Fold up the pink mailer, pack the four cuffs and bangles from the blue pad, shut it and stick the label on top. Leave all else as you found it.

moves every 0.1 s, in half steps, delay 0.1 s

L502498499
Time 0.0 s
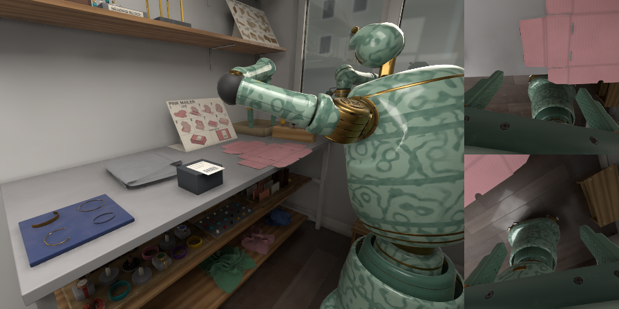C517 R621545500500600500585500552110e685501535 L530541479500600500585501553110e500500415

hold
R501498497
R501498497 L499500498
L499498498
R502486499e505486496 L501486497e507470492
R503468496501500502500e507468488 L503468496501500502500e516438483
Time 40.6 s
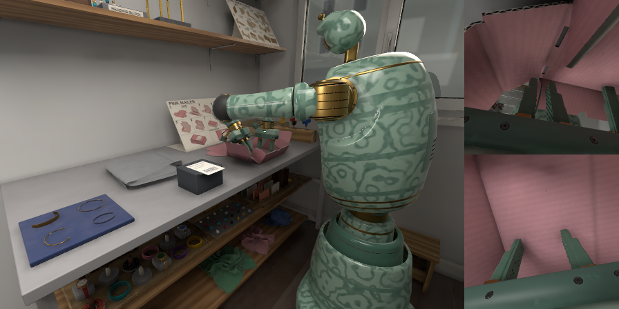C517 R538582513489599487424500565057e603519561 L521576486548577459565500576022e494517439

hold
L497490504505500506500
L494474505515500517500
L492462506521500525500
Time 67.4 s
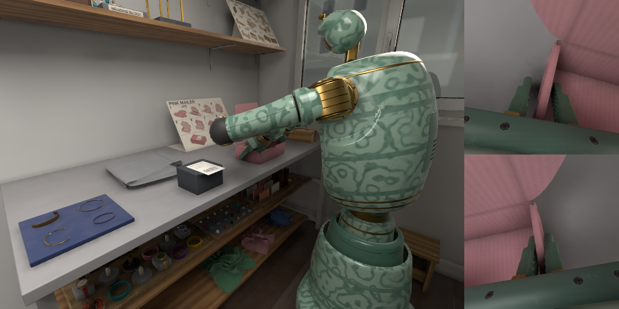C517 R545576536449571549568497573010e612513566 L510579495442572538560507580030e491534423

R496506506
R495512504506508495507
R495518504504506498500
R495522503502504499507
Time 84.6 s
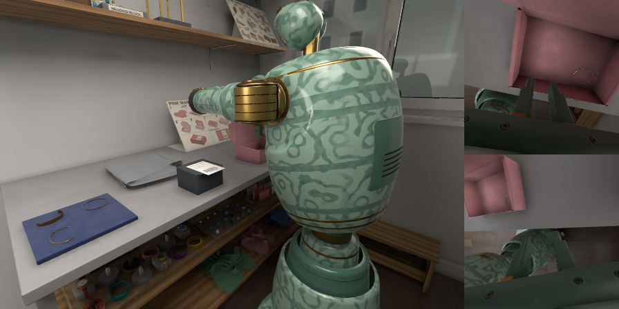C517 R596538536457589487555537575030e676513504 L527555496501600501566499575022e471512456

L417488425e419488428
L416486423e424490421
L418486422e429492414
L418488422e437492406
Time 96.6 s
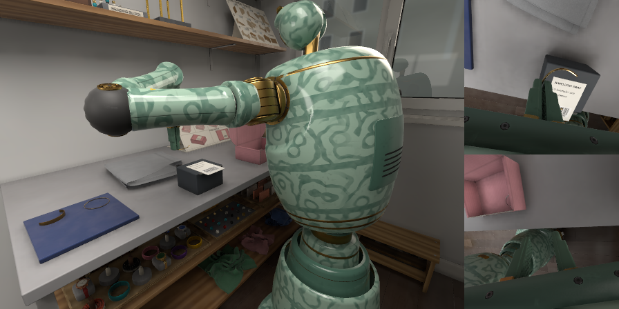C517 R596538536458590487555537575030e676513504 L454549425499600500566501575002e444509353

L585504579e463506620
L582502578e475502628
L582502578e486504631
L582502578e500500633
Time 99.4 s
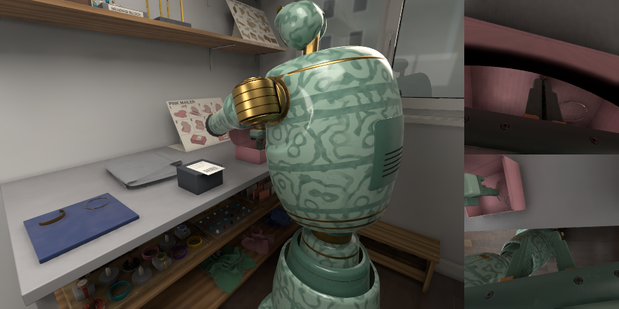C517 R596538536457590487555537575030e676513504 L532583512500600500566500575002e485534459

hold
hold
L500476500
L500434500
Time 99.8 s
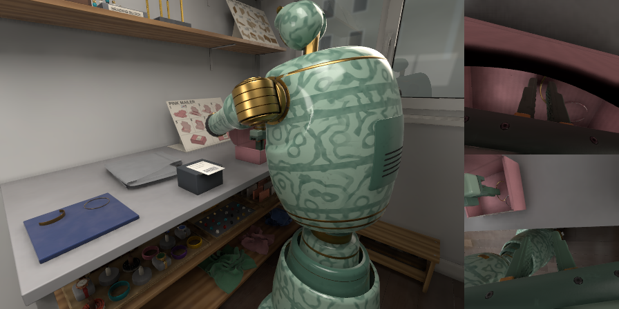C517 R596538536457590487555537575030e676513504 L532583512500600500566500575015e485534458

L497408495
L495402489e484432508
L477416471e463442493
L452442441e431456471
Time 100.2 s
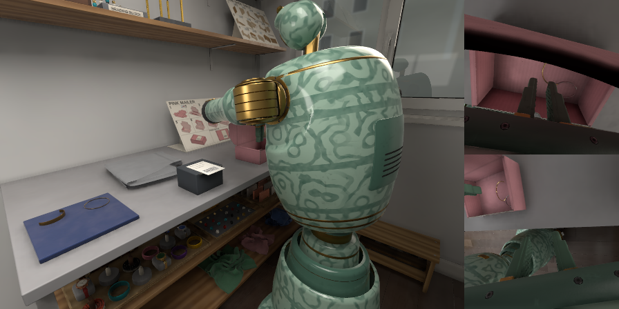C517 R596538536457590487555537575030e676513504 L531563511500600500566500575015e482522461

L434466419e412472452
L427476409e410480439
L427480409e416482432
L427484409e421484425
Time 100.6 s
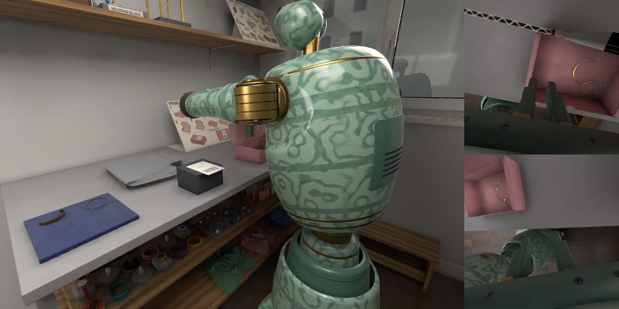C517 R596538536457589487555537575030e676513504 L517555493500600501566499575015e464515450

L427484409e428484420
L425484410e431468409
L423486411
L423486411
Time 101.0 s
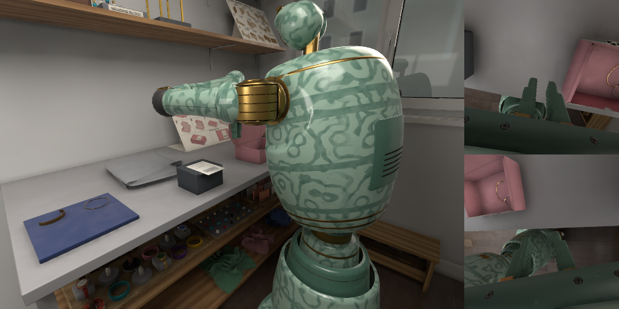C517 R596538536457589487555537575030e676513504 L501552473500600501566499575015e447510432

L421490414
L417494416e465504377
L415496417e476510372
L416498418e487508368
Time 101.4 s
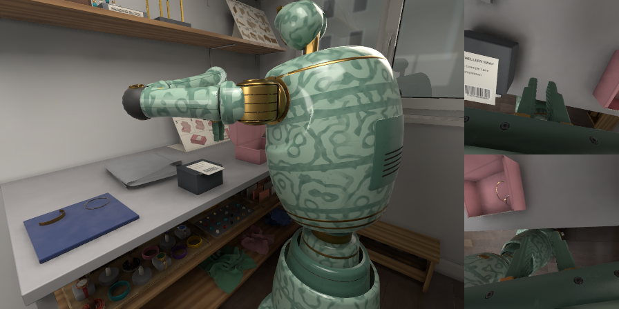C517 R596538536457589487555537575030e676513504 L483550454500600501566499575015e436509405

L416498418
L416496418
L416496418
L416498418
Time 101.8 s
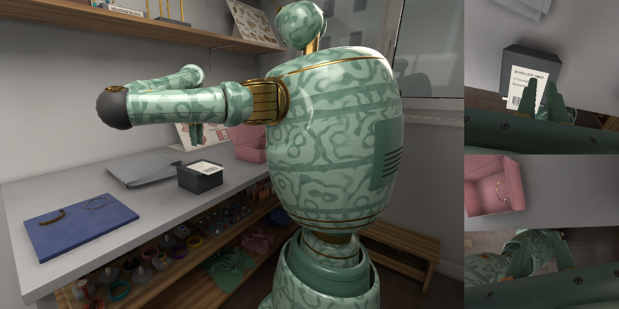C517 R596538536457589487555537575030e676513504 L464549436500600500566499575015e436510375

L416498418500500500500
L413496418
L411500421
L409510426
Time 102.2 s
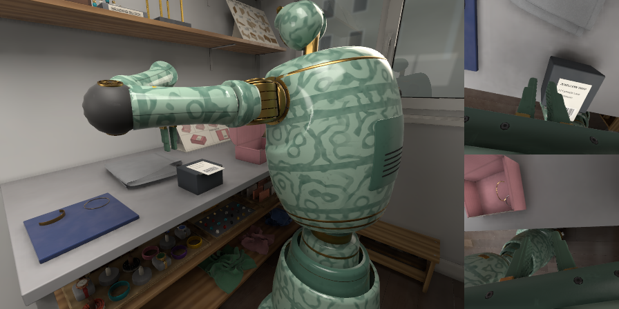C517 R596538536457589487555537575030e676513504 L446548418501600501566499575015e446508349

L402524436
L399540451
L397556466499500503500
L398564474
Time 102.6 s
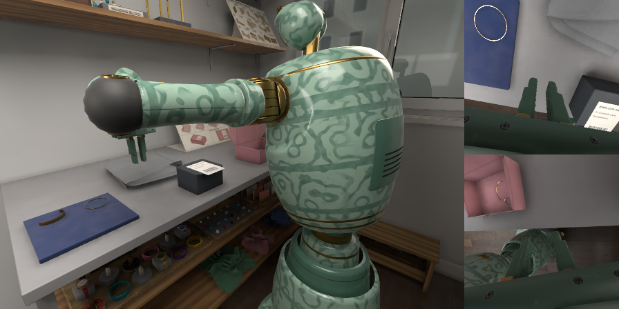C517 R596538536457590487555537575030e676513504 L425555406501600500566499575015e453506340

L398568478499498503500
L399568480
L422552482
L462524490500500504500
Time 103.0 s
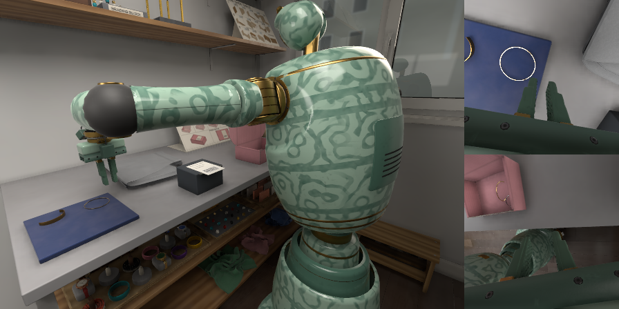C517 R596538536457590487555537575030e676513504 L406568402502600500566499575015e449508345

hold
hold
hold
hold
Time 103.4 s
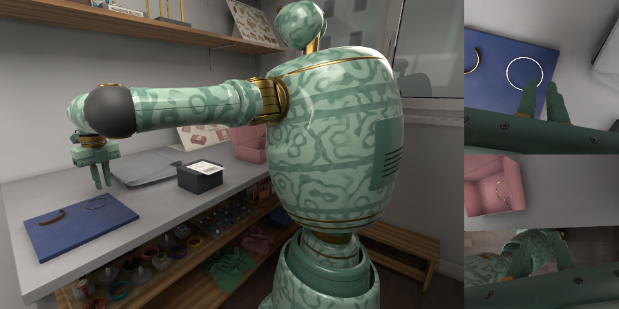C517 R596538536457590487555537575030e676513504 L401571401500600500566500575015e448509347

hold
L507526497499498503500
L513552494497498504500
L509552496
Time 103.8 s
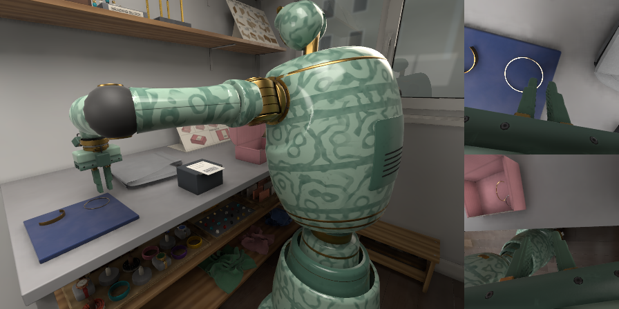C517 R596538536457590487555537575030e676513504 L402575400499600499565502576015e448509346

L504536498
L502518499
hold
hold
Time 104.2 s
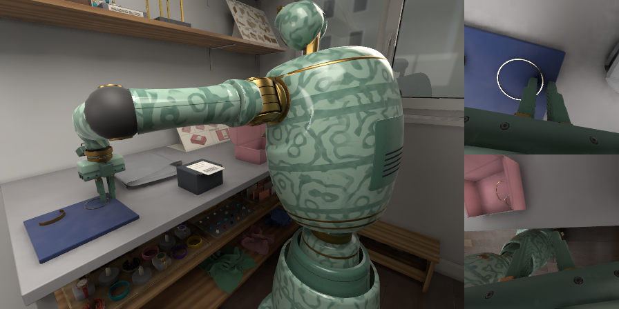C517 R596538536457590487555537575030e676513504 L403581400498600499565502576015e448510346

hold
L502506499500500500485
hold
L499506498
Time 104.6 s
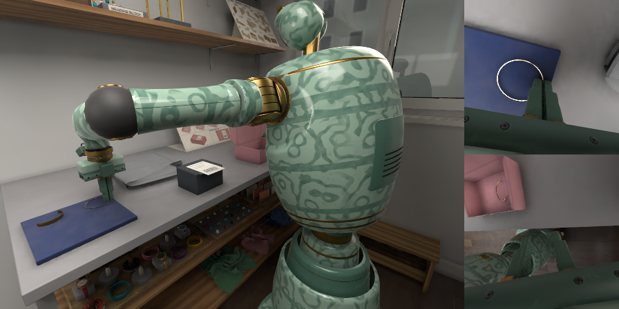C517 R596538536457590487555537575030e676513504 L403581400498600499565502576002e448510346

hold
hold
hold
hold
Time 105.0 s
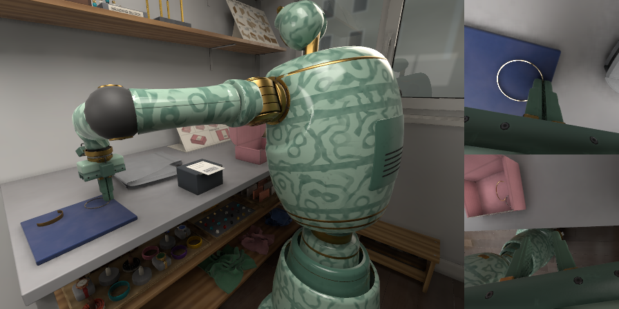C517 R596538536457590487555537575030e676513504 L403581400499600499565502576002e448510346

L499488498
L501466497
L509442500501500497500
L521426503
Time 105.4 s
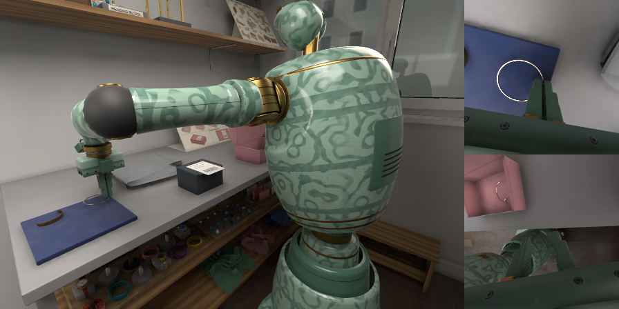C517 R596538536458590487555537575030e676513504 L403576400499600499565502576002e449509346

L551428509501500497500
L580434514
L595436516e519492475
L597438517
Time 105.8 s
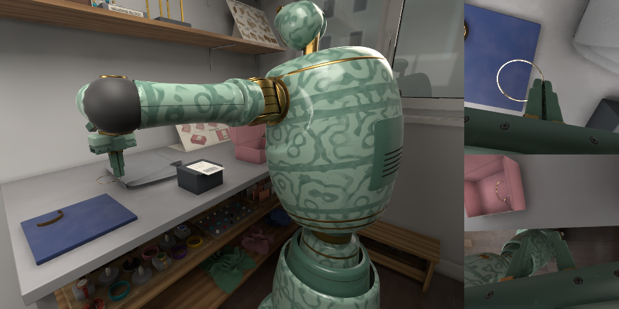C517 R596538536458590487555537575030e676513504 L416561403499600500565501576002e452506341

L596446524
L599456534498502496500
L597470549
L592484562
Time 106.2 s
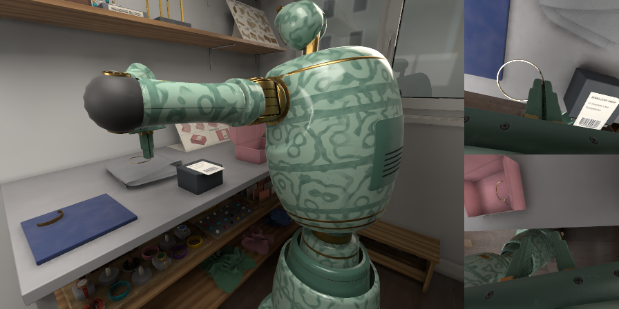C517 R596538536458590487555537575030e676513504 L437550410499600500565501576002e454505339

L587494573
L585500579
L585502579e449522605
L583502580
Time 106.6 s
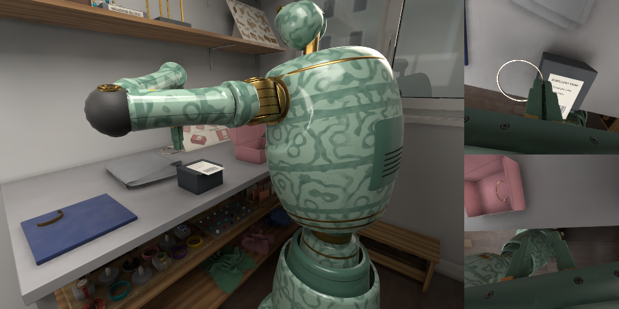C517 R596538536458590487555537575030e676513504 L456549426499600500565501576002e443509355

L583502580
L583504580499500498500
L584502582
L583502580
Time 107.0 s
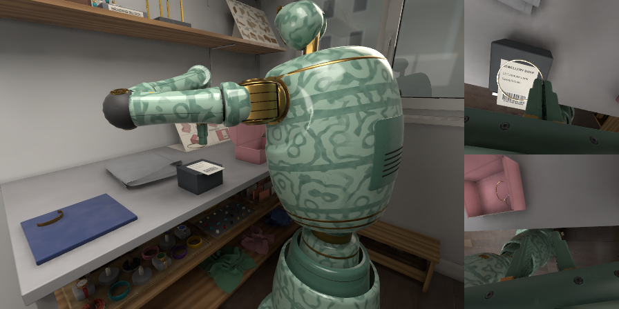C517 R596538536458590487555537575030e676513504 L472550442500600499565501576002e435511383

L583502580e519498635
L583504580
L583506580e541482620
L583508580e548482612
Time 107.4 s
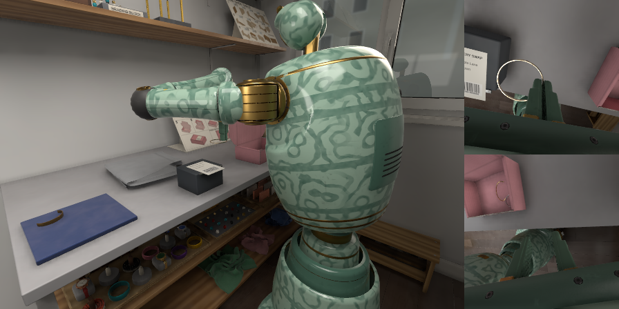C517 R596538536458590487555537575030e676513504 L492551462500600499565501576002e438510413

L583510580503500501500e556498606
L581514581e564508600
L581516581e570512590
L583516580e575516581
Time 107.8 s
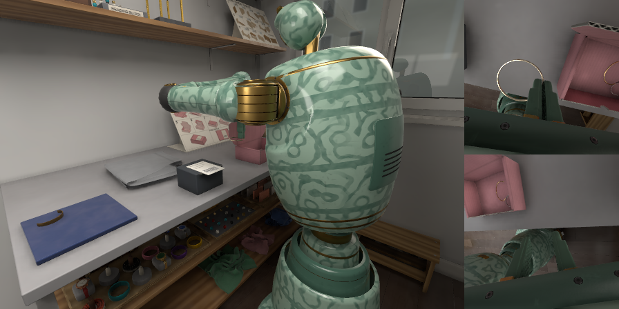C517 R596538536458590487555537575030e676513504 L510553480499600499565501576002e451508437

L583516580e581516576
L581516581e584516568
L581518581e589520559
L577524576e591524549
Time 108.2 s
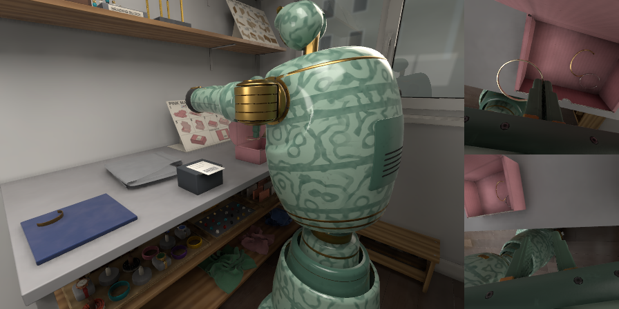C517 R596538536458590487555537575030e676513504 L528557498499600499565501576002e469511454

L559544558e574540533
L539566539
L519582520
L505584506
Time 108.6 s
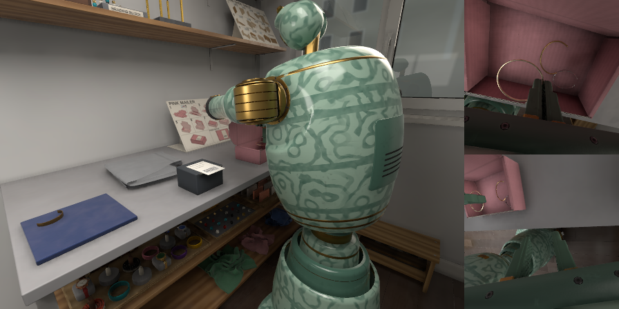C517 R596538536458590487555537575030e676513504 L539569510499600499565501576002e485519463

L500570500
L499552498
L500526500
hold
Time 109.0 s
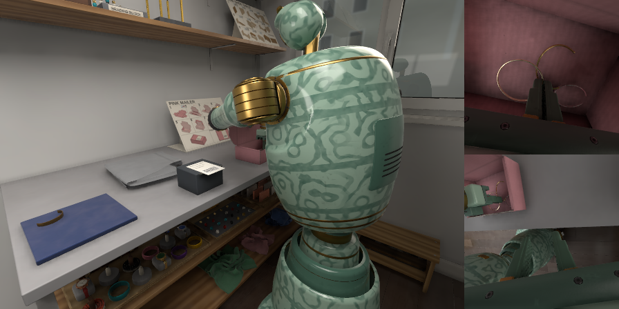C517 R596538536457590487555537575030e676513504 L540583510500600500565501576002e487529461

hold
hold
hold
L499500498500500500522
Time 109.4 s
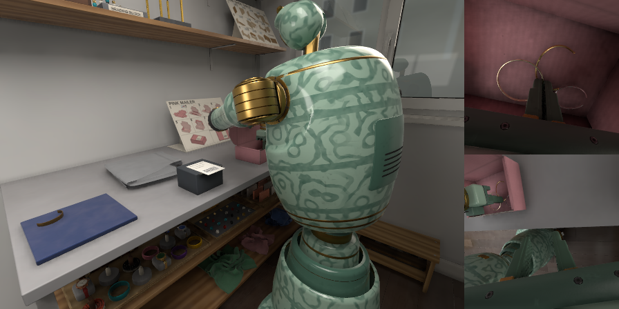C517 R596538536457590487555537575030e676513504 L540583510500600500565500576002e487530461

hold
hold
hold
L500480500
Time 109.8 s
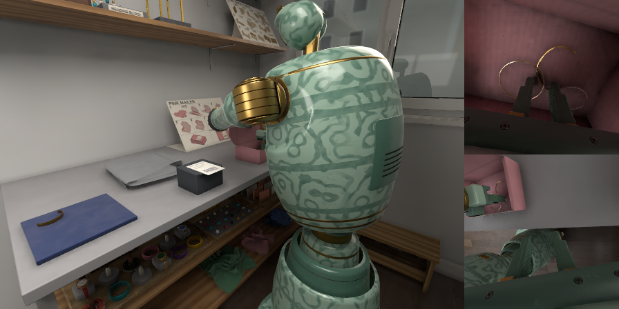C517 R596538536457590487555537575030e676513504 L540583510500600500565500576024e487530461

L500440500e495466507
L498410496e491444509
L494402492e486432507
L479414475
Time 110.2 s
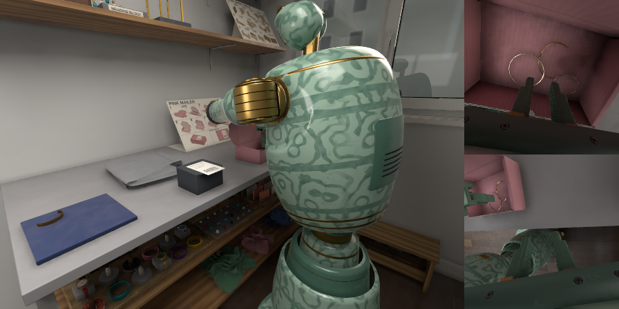C517 R596538536457590487555537575030e676513504 L539569510500600500565500576024e486523462

L450440447
L427462427
L419476419e408484443
L418482418e410492435
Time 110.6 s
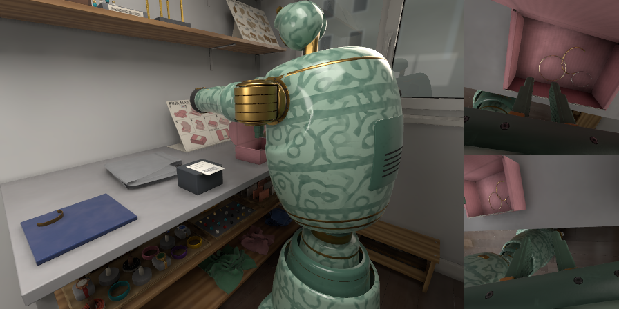C517 R596538536457589487555537575030e676513504 L527557497500600501565499576024e472511457

L418484418e416490427
L415484417e420486419
L417484416e428486411
L417486416e432490402
